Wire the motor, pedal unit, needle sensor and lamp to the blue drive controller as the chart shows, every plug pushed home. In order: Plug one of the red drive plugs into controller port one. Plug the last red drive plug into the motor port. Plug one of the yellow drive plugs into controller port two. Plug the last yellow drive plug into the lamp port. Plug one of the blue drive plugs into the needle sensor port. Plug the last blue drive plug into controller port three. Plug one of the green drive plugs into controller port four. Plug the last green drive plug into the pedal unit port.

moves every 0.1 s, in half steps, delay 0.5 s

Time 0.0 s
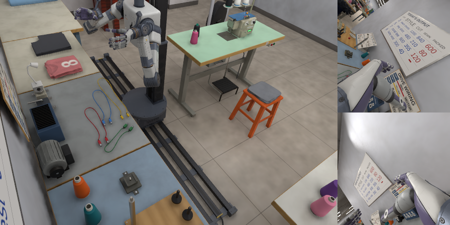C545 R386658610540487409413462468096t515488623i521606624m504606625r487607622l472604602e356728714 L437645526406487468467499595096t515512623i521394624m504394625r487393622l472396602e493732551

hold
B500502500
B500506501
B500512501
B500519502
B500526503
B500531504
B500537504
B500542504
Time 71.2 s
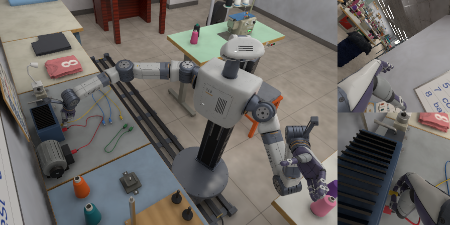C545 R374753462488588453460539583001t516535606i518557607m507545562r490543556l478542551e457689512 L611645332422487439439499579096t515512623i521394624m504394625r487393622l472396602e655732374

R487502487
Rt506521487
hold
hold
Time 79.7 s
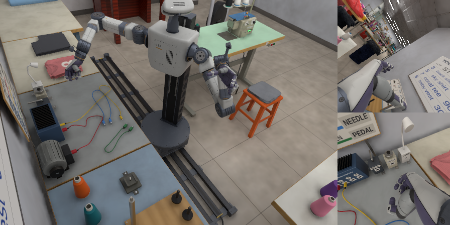C545 R379730531524575438406533503013t517527606i517566608m506543574r490540566l479539560e393682643 L569645444434487426426499567096t515512623i521394624m504394625r487393622l472396602e605732494

R602512446509476517500
R605514444509474517500
R605514444509474517500
R605514444509476517500e504508370
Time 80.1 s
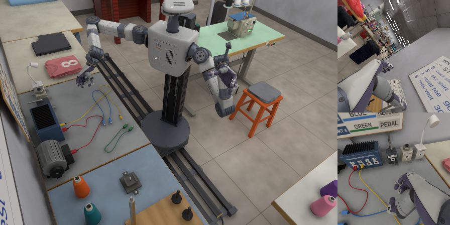C545 R397733521525580446403524490013t517527606i517566608m506543574r490540566l479539560e388684632 L569645444434487426426499567096t515512623i521394624m504394625r487393622l472396602e605732494

R607514444509476517500e516508365
R605514444507476517500e528504366
R604522448509476515500e540512371
R596530451507478515500e545514383
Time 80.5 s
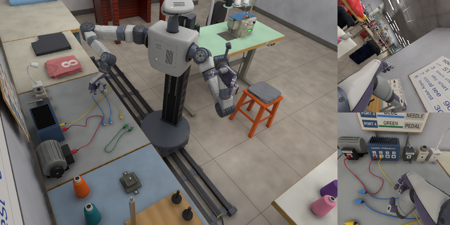C545 R418736510524586455404513474013t517527606i517566608m506543574r490540566l479539560e384686610 L569645444434487426426499567096t515512623i521394624m504394625r487393622l472396602e605732493

R569554465505484510500e538526419
R536572481504492506500e523534458
R510568495e511536487
R502552500500498500500e506528498
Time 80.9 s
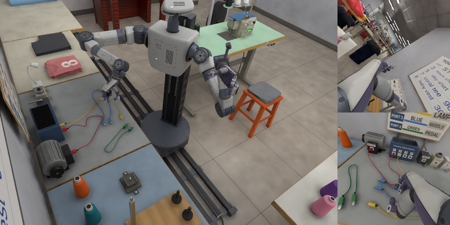C545 R439739499520591464409504459013t517527606i517566608m506543574r490540566l479539560e387688583 L569645444434487426426499567096t515512623i521394624m504394625r487393622l472396602e605732494

R502528502
R500510500
hold
hold
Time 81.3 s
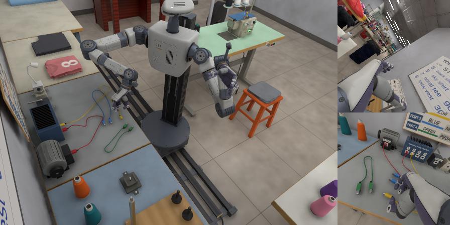C545 R450750493517594469413500451013t517527606i517566608m506543574r490540566l479539560e395693566 L569645444434487426426499567096t515512623i521394624m504394625r487393622l472396602e605732493

hold
R495510492
R491520483
R491528481
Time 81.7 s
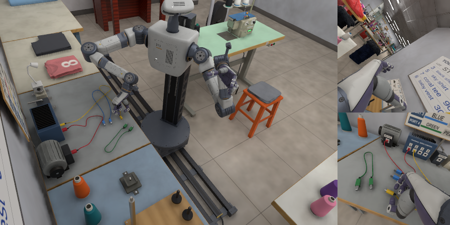C545 R451755493518593469413500450013t517527606i517566608m506543574r490540566l479539560e396696565 L569645444434487426426499567096t515512623i521394624m504394625r487393622l472396602e605732494

R493528487
R496526494
R498520498
R500512500
hold
